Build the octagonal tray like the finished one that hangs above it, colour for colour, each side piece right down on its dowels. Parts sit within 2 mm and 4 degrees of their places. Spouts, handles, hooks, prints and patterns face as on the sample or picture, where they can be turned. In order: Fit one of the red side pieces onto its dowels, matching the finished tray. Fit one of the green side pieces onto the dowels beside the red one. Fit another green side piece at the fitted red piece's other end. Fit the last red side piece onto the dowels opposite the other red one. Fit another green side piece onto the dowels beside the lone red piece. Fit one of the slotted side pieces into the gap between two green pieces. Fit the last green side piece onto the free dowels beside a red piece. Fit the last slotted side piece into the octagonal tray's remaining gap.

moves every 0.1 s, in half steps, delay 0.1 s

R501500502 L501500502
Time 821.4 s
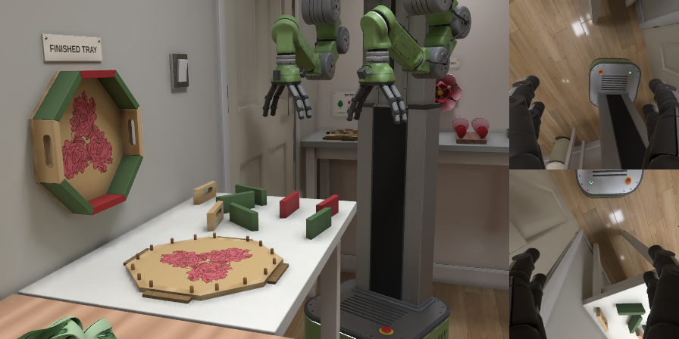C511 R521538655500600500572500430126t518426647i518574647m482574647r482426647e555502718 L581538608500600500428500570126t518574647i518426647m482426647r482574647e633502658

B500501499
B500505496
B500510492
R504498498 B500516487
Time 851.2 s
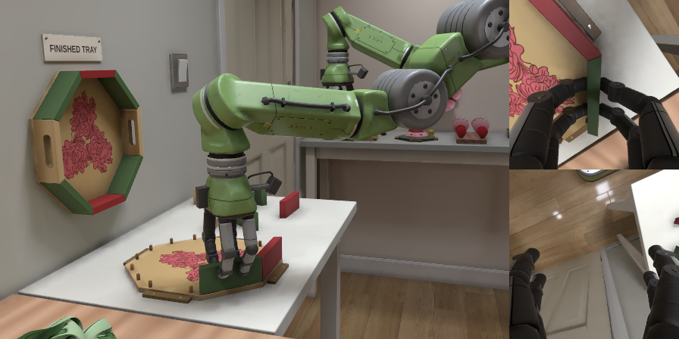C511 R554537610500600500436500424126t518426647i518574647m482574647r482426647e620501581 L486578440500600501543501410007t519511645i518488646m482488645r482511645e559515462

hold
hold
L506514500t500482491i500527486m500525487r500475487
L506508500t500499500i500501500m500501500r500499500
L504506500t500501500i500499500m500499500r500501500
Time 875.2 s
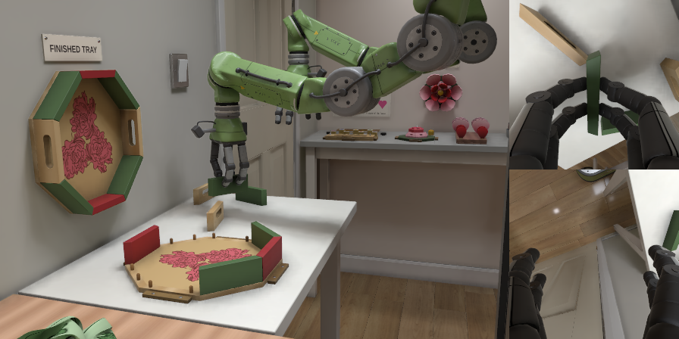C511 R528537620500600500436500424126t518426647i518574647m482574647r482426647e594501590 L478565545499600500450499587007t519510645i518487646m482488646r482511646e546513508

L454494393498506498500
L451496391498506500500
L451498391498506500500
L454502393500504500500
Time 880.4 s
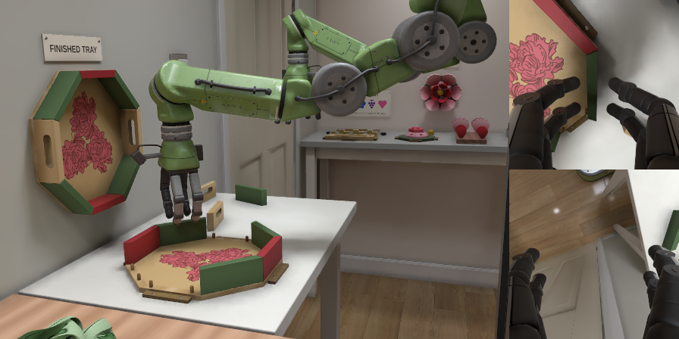C511 R528537620500600500436500424126t518426647i518574647m482574647r482426647e594501590 L460569497501600501457500590034t519525647i518475647m482475647r482526647e536511491

L506484572504482502500
L506494596506476502500
L507498610506474504500
L507498616506472506500
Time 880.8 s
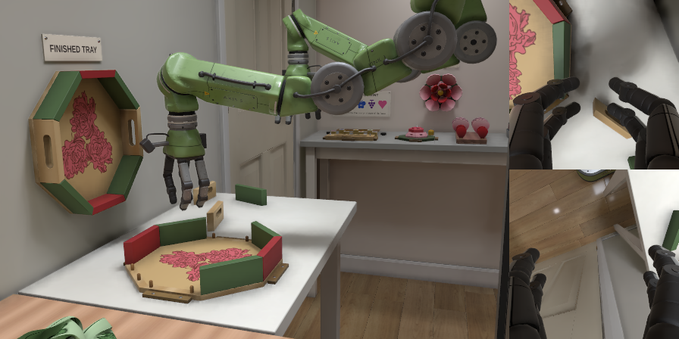C511 R528537620500600500436500424126t518426647i518574647m482574647r482426647e594501590 L460567516498600504444496583034t519525647i518475647m482475647r482526647e537511497

L509500616506472506500
L509498616508472506500
L509498616508472506500
L509498616506472508500
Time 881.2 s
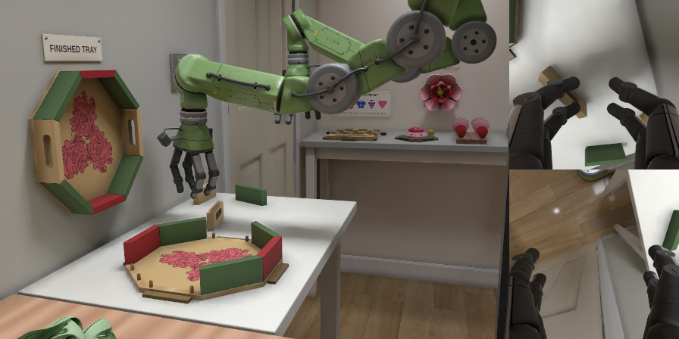C511 R528537620500600500436500424126t518426647i518574647m482574647r482426647e594501590 L461568540493600507428490569034t519525647i518475647m482475647r482526647e537512506

L509498616506472508500
L509498616506472508500
L507498616506472508500
L507498612506472508500
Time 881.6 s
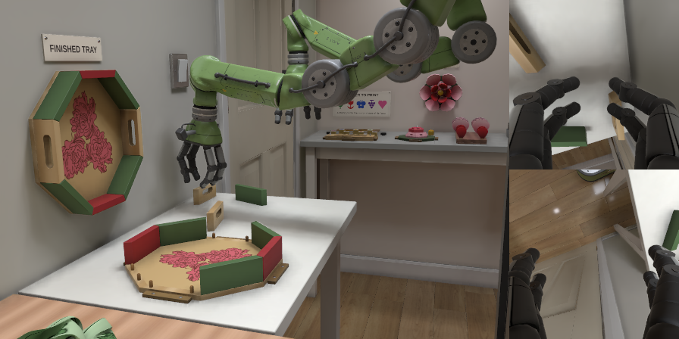C511 R528537620500600500436500424126t518426647i518574647m482574647r482426647e594501590 L462568565487599508417484553034t519525647i518475647m482475647r482526647e536509518

L508504600504476508500
L508510584504480506500
L505514556504486504500
L503514530502490502500
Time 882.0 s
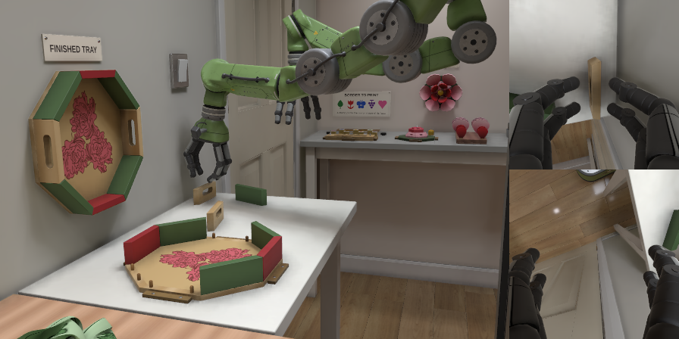C511 R528537620500600500436500424126t518426647i518574647m482574647r482426647e594501590 L463570583482598508411480540034t519525647i518475647m482475647r482526647e534503528

L502510510
hold
hold
hold
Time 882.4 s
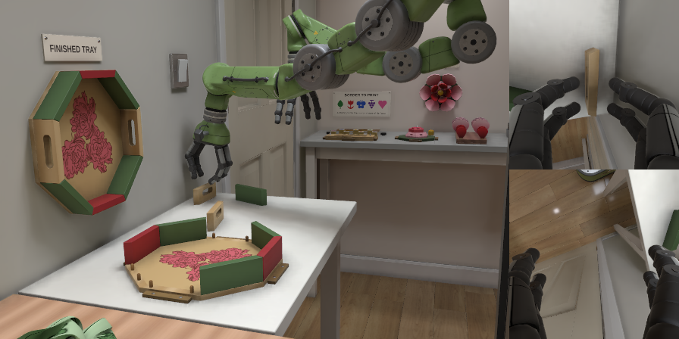C511 R528537620500600500436500424126t518426647i518574647m482574647r482426647e594501590 L463571584481598508410480538034t519525647i518475647m482475647r482526647e534502530

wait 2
L500498496
hold
L500498496
hold
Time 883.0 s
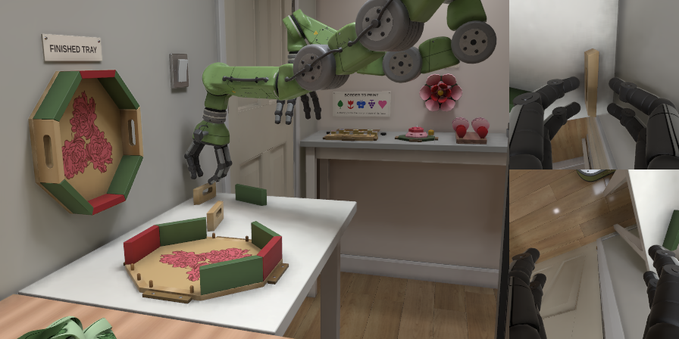C511 R528537620500600500436500424126t518426647i518574647m482574647r482426647e594501590 L463571584481598508410480538034t519525647i518475647m482475647r482526647e534502530

hold
hold
L504504498t500495500i500505500m500505500r500495500
L504510498502500502500
L504524498t500495500i500505500m500506500r500494500
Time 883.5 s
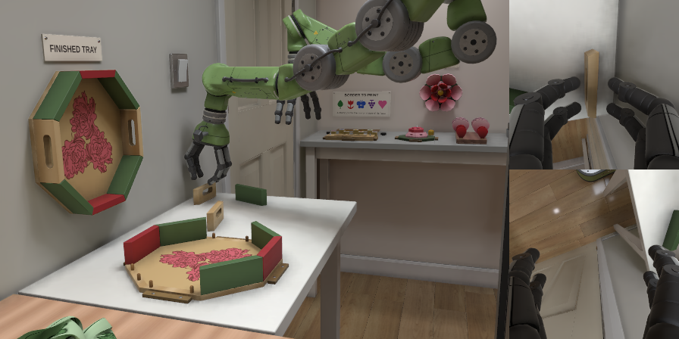C511 R528537620500600500436500424126t518426647i518574647m482574647r482426647e594501590 L463572584481598508410479538027t519521647i518478647m482478647r482522647e534502529

L504536498t500495500i500505500m500506500r500494500
L504544498500502500500t500495500i500505500m500506500r500494500
L504544498t500495500i500505500m500506500r500494500
L500530498t500495500i500505500m500506500r500494500
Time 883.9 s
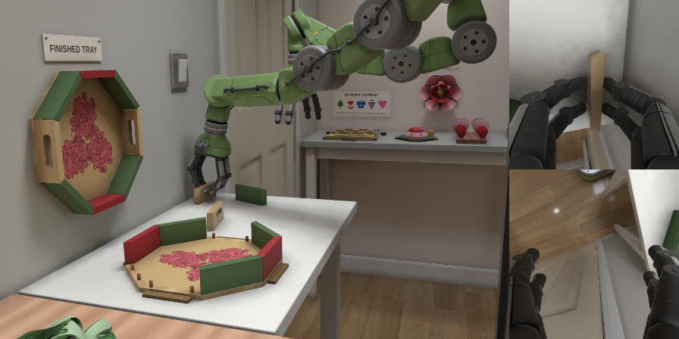C511 R528537620500600500436500424126t518426647i518574647m482574647r482426647e594501590 L463581584481598508410479539016t519515647i518483647m482484647r482516647e533502530

L502516498t500495500i500505500m500506500r500494500
Lt499500500i500505500m500501500r500499500
L504504496t500488494i500518492m500519491r500481491
Lt500475486i500535479m500536478r500463477
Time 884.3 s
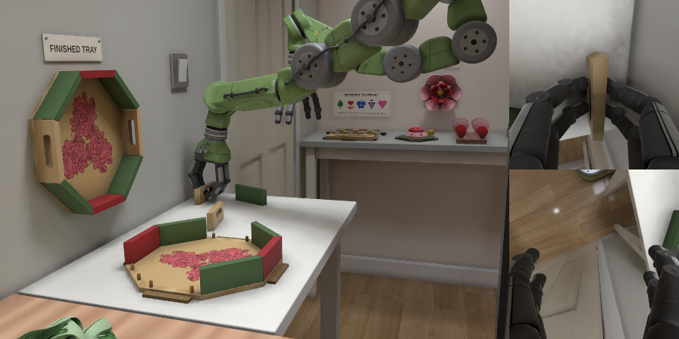C511 R528537620500600500436500424126t518426647i518574647m482574647r482426647e594501590 L463583584481598509410479539010t518513646i518487647m482488647r482514647e532501531

Lt500466477i500545465m500546464r500452462
L502494498t500467478i500544467m500545466r500454464
L502484496t500468479r500455465
L504462490500504500500m500545466r500455466
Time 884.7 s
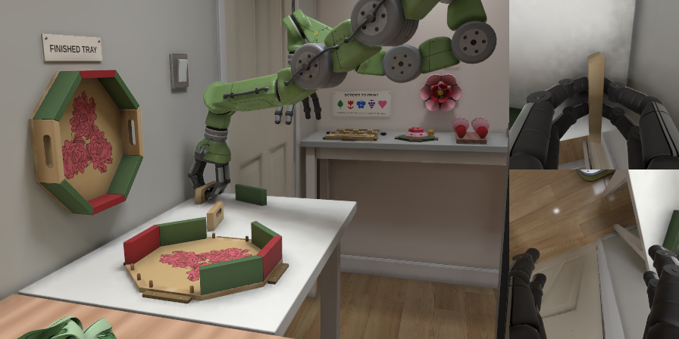C511 R528537620500600500436500424126t518426647i518574647m482574647r482426647e594501590 L463582584481598509410479539007t519511645i518488646m482488646r482511646e533502530

L507442476500510500500
L515434452498522498500
L520440428496536496500
L524460405496548494500
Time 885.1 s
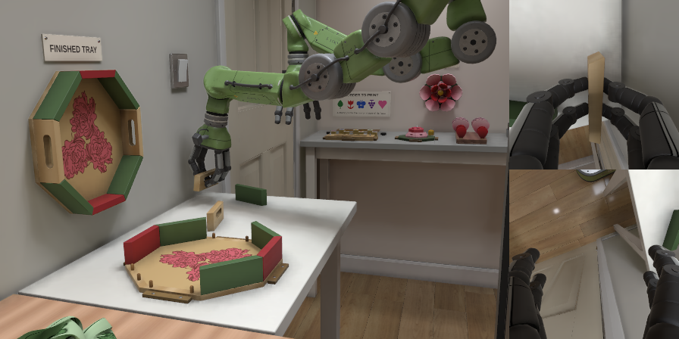C511 R528537620500600500436500424126t518426647i518574647m482574647r482426647e594501590 L466570576483598510417480552007t519511645i518488646m482488646r482511646e538509522

L526480391494556492500
L527494383492558492500
L527498383492560492500
L529500383492560494500
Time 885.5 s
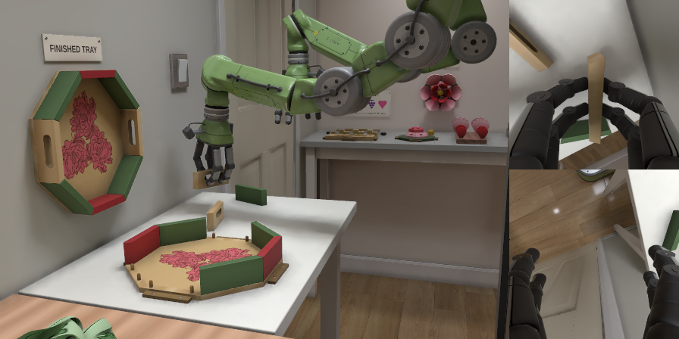C511 R528537620500600500436500424126t518426647i518574647m482574647r482426647e594501590 L472567550493599511448487584007t519511645i518488646m482488646r482511646e544515509

L529498383492560494500
L529498383490560496500
L529500383490560496500
L529502385490560498500
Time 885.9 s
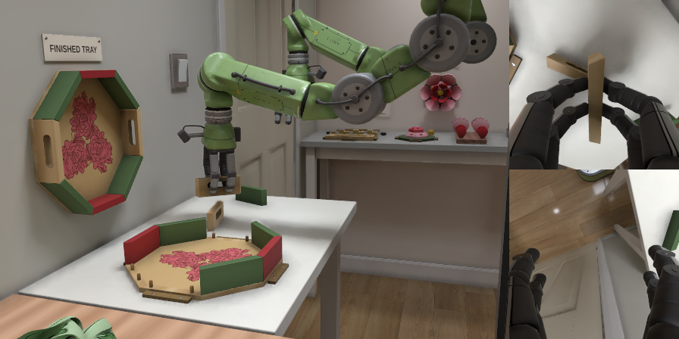C511 R528537620500600500436500424126t518426647i518574647m482574647r482426647e594501590 L478567526499600507487493599007t519511645i518488646m482488646r482511646e550517499

L529500385490560498500
L530500391490556498500
L526500401490550500500
L520508428492538500500
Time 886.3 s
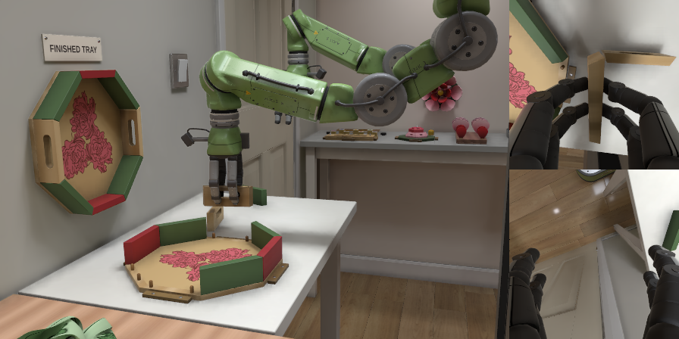C511 R528537620500600500436500424126t518426647i518574647m482574647r482426647e594501590 L483567507500600502521498598007t519511645i518488646m482488646r482511646e558517492

L513516452496526500500
L507530476498514500500
L504536492
L502530498498500500500
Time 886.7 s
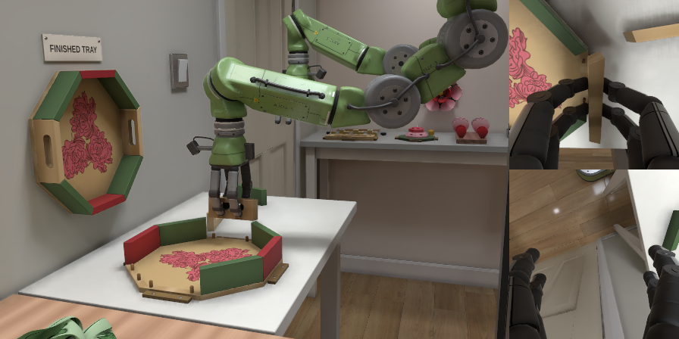C511 R528537620500600500436500424126t518426647i518574647m482574647r482426647e594501590 L484573500500600500533500594007t519511645i518488646m482488646r482511646e560518490

L502516500
hold
hold
hold
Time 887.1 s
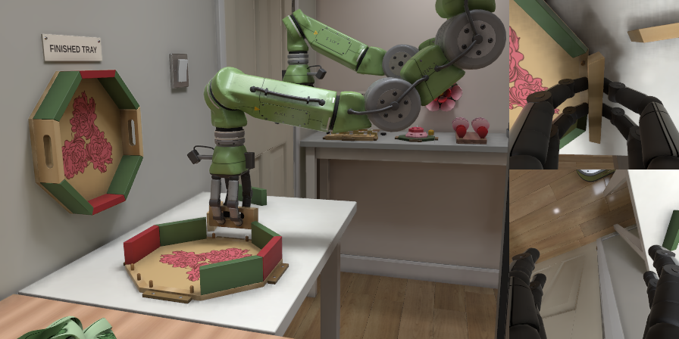C511 R528537620500600500436500424126t518426647i518574647m482574647r482426647e594501590 L484575500500600500533500594007t519511645i518488646m482488646r482511646e561519490

hold
hold
hold
L502498502t500469480i500544466
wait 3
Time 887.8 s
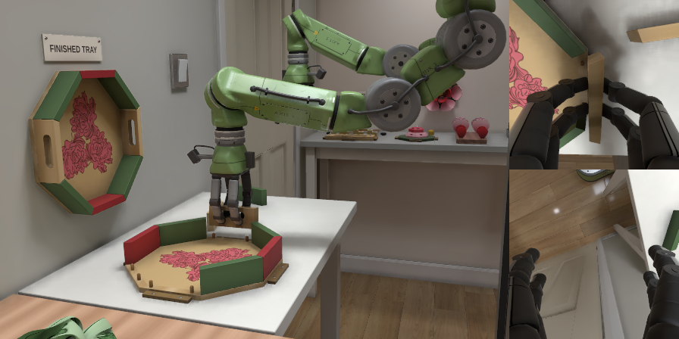C511 R528537620500600500436500424126t518426647i518574647m482574647r482426647e594501590 L484575501500600500533500594007t519511645i518488646m482488646r482511646e561519490

L500502494502502498500
L498504488506502498500
L498506484508502498500
L498506484508502498500
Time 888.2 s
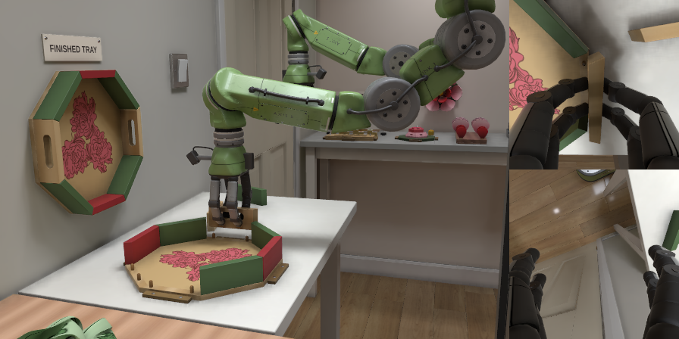C511 R528537620500600500436500424126t518426647i518574647m482574647r482426647e594501590 L484576499501600503534497594007t519511645i518488646m482488646r482511646e560519489

L498506484506502496500
L498506486504502498500
L500508492
L502510498502500500500
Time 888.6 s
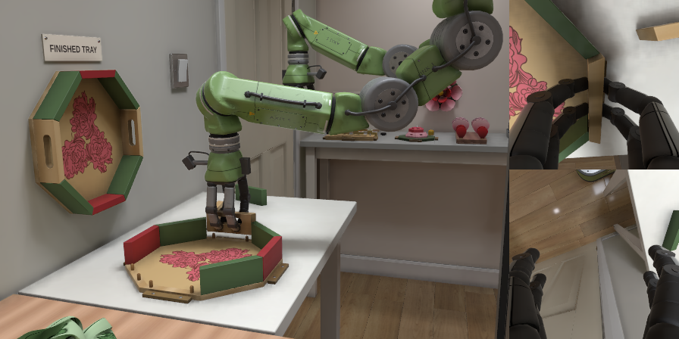C511 R528537620500600500436500424126t518426647i518574647m482574647r482426647e594501590 L483577496503600506535493593007t519511645i518488646m482488646r482511646e558519488

L502514500
L502518500
L502524500
L502526500
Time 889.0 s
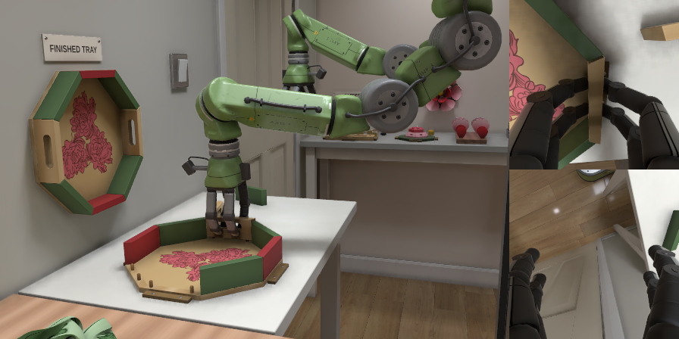C511 R528537620500600500436500424126t518426647i518574647m482574647r482426647e594501590 L483580496503600507535492593007t519511645i518488646m482488646r482511646e558520488

L502520498
L504520498
hold
hold
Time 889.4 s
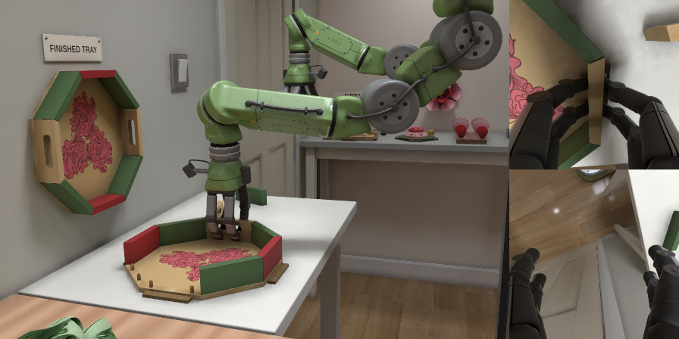C511 R528537620500600500436500424126t518426647i518574647m482574647r482426647e594501590 L483581496502600507535493593007t519511645i518488645m482489645r482511645e558520488

L504516498t500475486i500535478m500536477r500464477
L504510498t500491496i500514494m500514494r500486494
L502508498t500501500i500500501m500500501r500500501
L502504498t500501500i500499500m500499500r500501500
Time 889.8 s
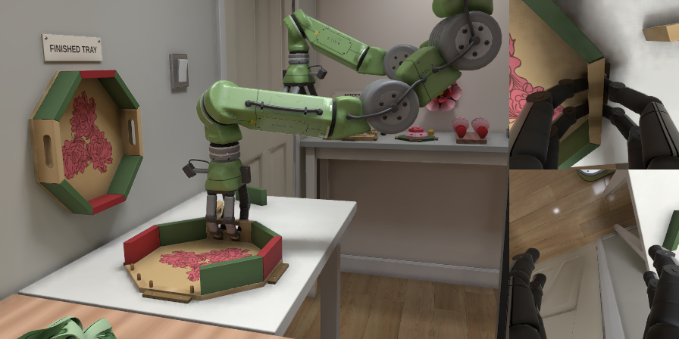C511 R528537620500600500436500424126t518426647i518574647m482574647r482426647e594501590 L483581496503600507535492593009t519512645i518487646m482488646r482512646e558520488

Lt500501500i500499500m500499500r500501500
L504500500t500501499i500498499m500498499r500501499
L504492500t500505500i500495500m500494500r500505500
L502480500t500507501i500493500m500493500r500507500
